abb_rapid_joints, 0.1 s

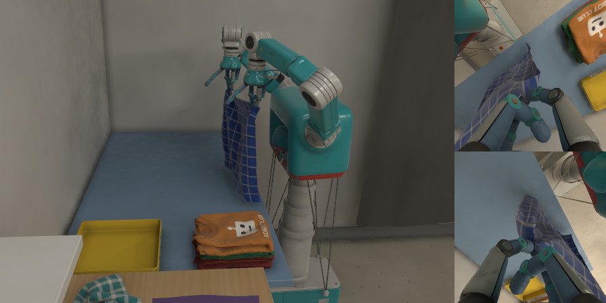R joints 129 39 -70 85 129 -105 -18, 349 -30 400, 0 0 -100, -18 98 0, 0, tips 0 -3 120, -17 0 79, 0 9 123, -98 0 106. L joints 142 80 -90 111 139 -105 -17, 303 252 403, 0 0 -100, -17 98 0, 0, tips 0 3 119, -17 0 79, 0 -9 123, -98 0 106. Torso joints 354. Base. Camera 592 1574 786, -14 -91 -38, -99 13 4
T_ROB_R: MoveAbsJ [129.3,38.5,-69.6,84.8,128.7,-104.9,-17.7], vmax, fine, tool0;
T_ROB_R: g_MoveTo 0.0;
T_ROB_R: Set_thumb [0.0,-3.2,120.0];
T_ROB_R: Set_index [-17.3,0.0,78.9];
T_ROB_R: Set_middle [0.0,9.1,122.6];
T_ROB_R: Set_ring [-98.1,0.0,106.4];
T_ROB_L: MoveAbsJ [142.2,80.4,-90.3,111.0,138.8,-105.1,-16.6], vmax, fine, tool0;
T_ROB_L: g_MoveTo 0.0;
T_ROB_L: Set_thumb [0.0,2.6,119.4];
T_ROB_L: Set_index [-17.1,0.0,79.3];
T_ROB_L: Set_middle [0.0,-9.1,123.4];
T_ROB_L: Set_ring [-98.1,0.0,106.3];
Set_torso [354.3];
Set_base [0.0,0.0,0.0];

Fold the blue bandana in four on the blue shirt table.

T_ROB_R: MoveAbsJ [128.3,37.6,-72.0,83.4,126.5,-102.8,-20.4], vmax, fine, tool0;
T_ROB_R: g_MoveTo 0.2;
T_ROB_R: Set_thumb [0.0,0.1,118.0];
T_ROB_R: Set_index [-17.3,0.0,79.5];
T_ROB_R: Set_middle [0.0,0.8,118.2];
T_ROB_R: Set_ring [-97.8,0.0,106.4];
T_ROB_L: MoveAbsJ [139.4,80.2,-91.3,110.6,135.6,-103.1,-18.6], vmax, fine, tool0;
T_ROB_L: Set_thumb [0.0,0.3,118.3];
T_ROB_L: Set_index [-17.3,0.0,79.5];
T_ROB_L: Set_middle [0.0,-1.4,119.1];
T_ROB_L: Set_ring [-98.3,0.0,106.1];
Set_torso [353.2];
Set_base [-0.2,0.0,0.0];
